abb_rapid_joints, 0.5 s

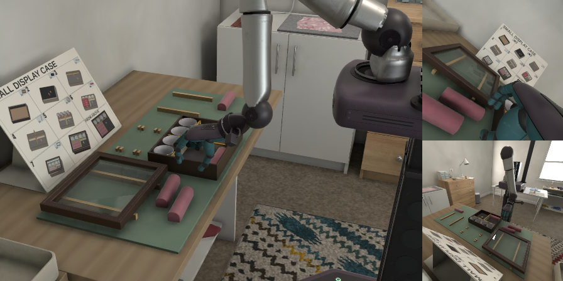R joints -12 65 20 118 28 -63 -19, 495 188 892, 30 1 -96, 95 5 30, 45, tips 14 17 124, 24 76 125, 6 77 125, -10 40 66, -21 39 59. Torso joints 818. Base. Camera 55 1248 1599, 30 -82 -49, -94 -34 0
MoveAbsJ [-11.9,64.8,20.3,117.8,28.3,-62.6,-19.3], vmax, fine, tool0;
g_MoveTo 44.7;
Set_thumb [14.5,16.7,124.2];
Set_index [23.5,76.4,125.3];
Set_middle [6.4,76.6,125.5];
Set_ring [-9.8,40.2,65.7];
Set_little [-21.4,39.0,59.4];
Set_torso [818.5];
Set_base [0.0,0.0,0.0];

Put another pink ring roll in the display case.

MoveAbsJ [-25.1,74.0,22.6,108.9,33.3,-77.2,-19.1], vmax, fine, tool0;
g_MoveTo 44.3;
Set_thumb [14.6,16.7,124.2];
Set_index [23.5,76.5,125.3];
Set_middle [6.3,76.9,124.7];
Set_ring [-10.0,40.2,66.1];
Set_little [-21.2,39.0,59.8];
Set_base [0.1,0.0,0.0];
